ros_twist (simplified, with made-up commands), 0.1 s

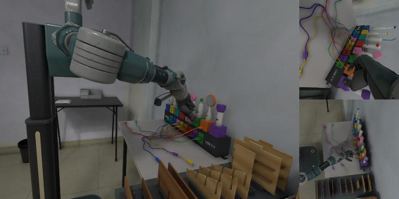R 570 -301 165, 59 -35 -72, 30 93 -21, 13, tips 16 28 124, 15 67 125, 6 43 74, -10 40 66, -21 39 60. Base. Camera 153 -821 355, 35 92 -17, 94 -34 6

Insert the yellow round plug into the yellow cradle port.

twist: {linear: {x: -0.084, y: -0.098, z: -0.005}, angular: {x: 0.08, y: 0.08, z: -0.68}}
gripper: {position: 0.012}
thumb: {thumb_x: 0.000, thumb_y: 0.000, thumb_z: 0.000}
index: {index_x: 0.000, index_y: 0.000, index_z: 0.000}
middle: {middle_x: 0.000, middle_y: 0.000, middle_z: 0.000}
ring: {ring_x: 0.000, ring_y: 0.000, ring_z: 0.000}
little: {little_x: 0.000, little_y: 0.000, little_z: 0.000}
cmd_vel: {linear: {x: 0.000, y: 0.000}, angular: {z: 0.00}}
